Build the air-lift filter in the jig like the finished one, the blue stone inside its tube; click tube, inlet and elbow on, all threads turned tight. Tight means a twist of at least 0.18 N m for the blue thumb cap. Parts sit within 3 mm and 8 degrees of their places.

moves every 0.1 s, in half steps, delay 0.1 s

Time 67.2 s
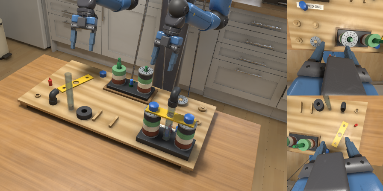C537 R449638505492588453401500516065e492614599 L532642487482594470414500551067e595613556

R506502406502538499500 L582554450500490500500
R507504407502536499500 L573570456500490500500
R511508410502536499500 L555574468498490499500
R514512413501538498500 L532570482498492499500
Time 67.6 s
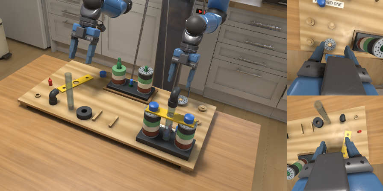C537 R450639484480589459410500544065e485613583 L549655477484594470410499544067e595612564

R517518416500538500500 L512552493
R521526417502536499500 L503524497
R526536422501536498500
R528546429501536498500
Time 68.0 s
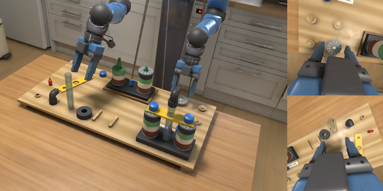C537 R454644465470590467426500567065e483609564 L552664475485594469409500542067e594612566

R524556436501536498500
R514560444501538498500
R504558455501534498500
R494550471501526498500
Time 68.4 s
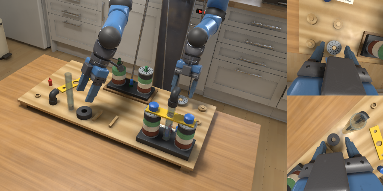C537 R459655452463590477445499584065e485601546 L552664475485594469409500542067e594612566

R489536487499516498500
R492516498499506498500 L499498502
hold
hold
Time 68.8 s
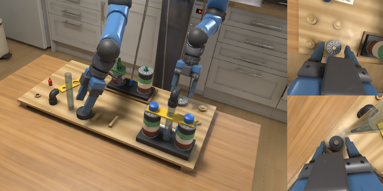C537 R457663448462591482457500590065e485595537 L552664475485594469409500542067e594612566

R500498500500500500500
R500500500
R500510500
R499530502
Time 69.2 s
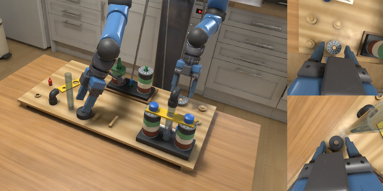C537 R457663448462591482457500590065e484595537 L552664475485594469409500542067e594612566

R500540500
R501540502
R502528501
R500512500
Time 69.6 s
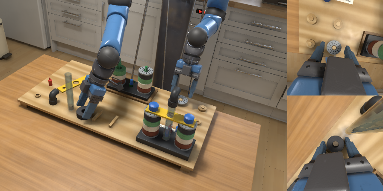C537 R457672449462591482457500590065e484593535 L552664475485594469409500542067e594612566

R500502500
hold
R500498500500500500485
R500498500
hold
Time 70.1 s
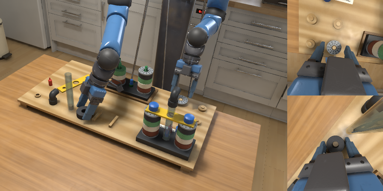C537 R457672448462591482457500590065e484593535 L552664475485594469409500542067e594612566

hold
hold
hold
R501486502500498500493
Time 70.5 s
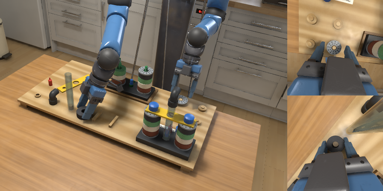C537 R457672448462591482457500590056e484593535 L552664475485594469409500542067e594612566

R503462505500490500504
R511442513500482500500
R519432530500476500500
R527430545500470500500
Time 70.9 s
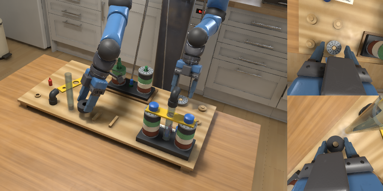C537 R459663450464591478448500586056e485598541 L552664475485594469409500542067e594612566

R533434559500468500500
R539440567502468501500
R543446570502468501500
R544450573500470500500
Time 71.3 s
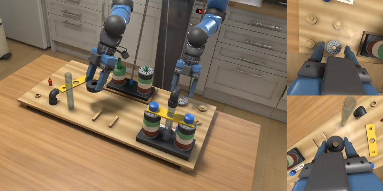C537 R467649464470591470429500571056e486607558 L552664475485594469409500542067e594612566

R545454577500470500500
R544458579502470501500
R544460579502468501500
R547464577500468500500
